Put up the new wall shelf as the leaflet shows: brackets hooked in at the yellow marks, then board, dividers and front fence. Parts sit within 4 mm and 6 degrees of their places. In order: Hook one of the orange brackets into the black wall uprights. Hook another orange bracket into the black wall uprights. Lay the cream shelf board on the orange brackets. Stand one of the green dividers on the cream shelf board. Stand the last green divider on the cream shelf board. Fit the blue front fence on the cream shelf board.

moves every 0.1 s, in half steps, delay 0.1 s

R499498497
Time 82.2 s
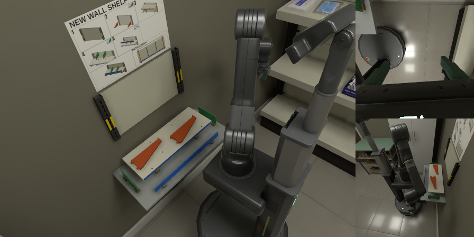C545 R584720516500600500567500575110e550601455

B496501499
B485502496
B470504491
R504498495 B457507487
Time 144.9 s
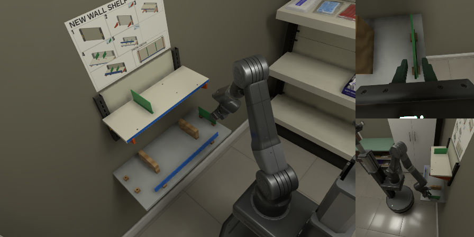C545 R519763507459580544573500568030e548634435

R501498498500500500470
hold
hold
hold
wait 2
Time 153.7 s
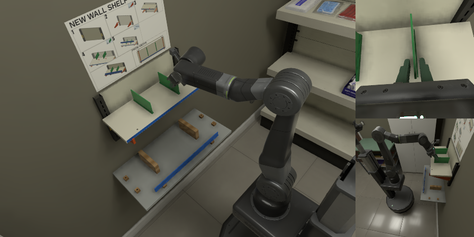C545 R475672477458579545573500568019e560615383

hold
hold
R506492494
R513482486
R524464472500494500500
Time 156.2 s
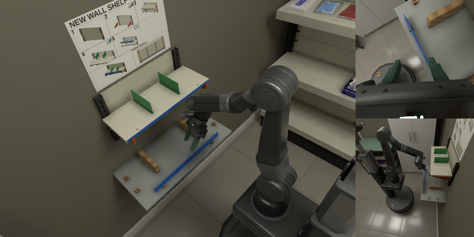C545 R485730432459587475461508592059e554616389

R506586508508464503500
R505578510510466501500
R503568510510472501500
R504548508506480502500
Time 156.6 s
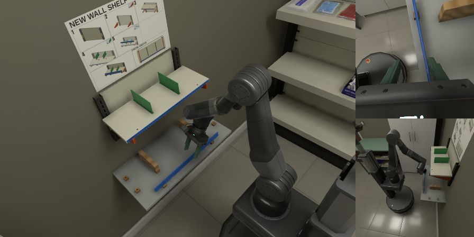C545 R486748434465589470438502579059e540622402

R503528505504486501500
R502512501
hold
hold
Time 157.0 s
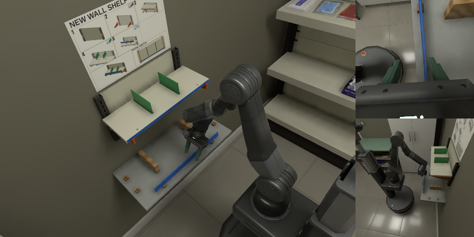C545 R486754435467589469432500573059e534625408

hold
hold
R499502502503500497467
R496508507504500495500
R490516511510500491500
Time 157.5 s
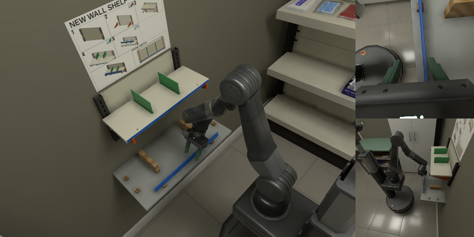C545 R486755435468590470432500573059e534625408

R486524516513500486500
R483532520517500482500
R483538520517500482500
R490540511510500489500
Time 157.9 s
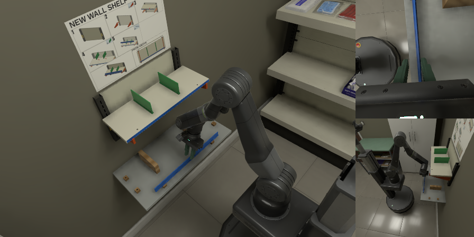C545 R482761439478595479432501573026e528628408

R496540505
R502532501
R503522499502500501500
R503510499
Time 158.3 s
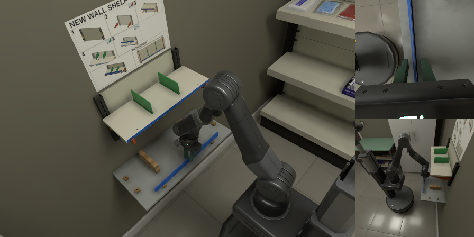C545 R481769440482597482432501573026e521632411

hold
hold
R500498500500500500474
hold
hold
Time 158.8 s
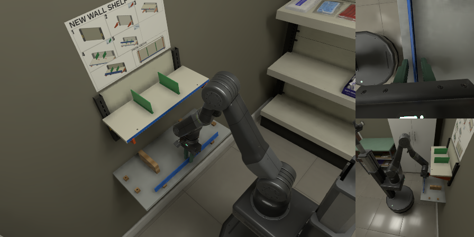C545 R481770441482597482432500573026e520633412

R503500499
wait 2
R503498499
R503492499
R501482498
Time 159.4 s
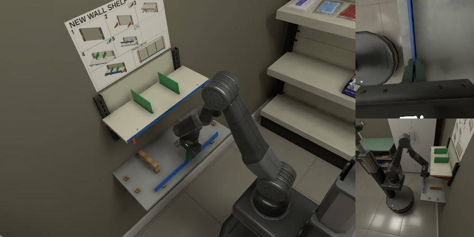C545 R481770440482597482432500573003e520633412

R501470498
R503460499
R506454496
R507454492
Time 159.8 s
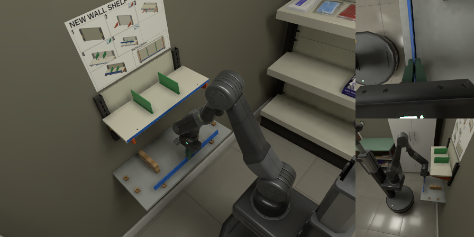C545 R481763440482597482432500573003e525629407

R507464492
R506476496
R503488497
hold
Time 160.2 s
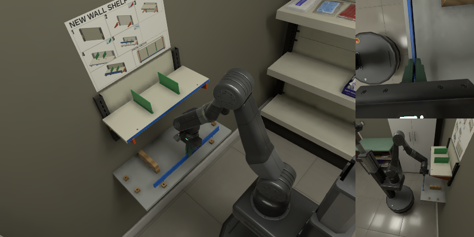C545 R482756439482597482432500573003e529626405

hold
hold
R505486497
R508470496
R513448492
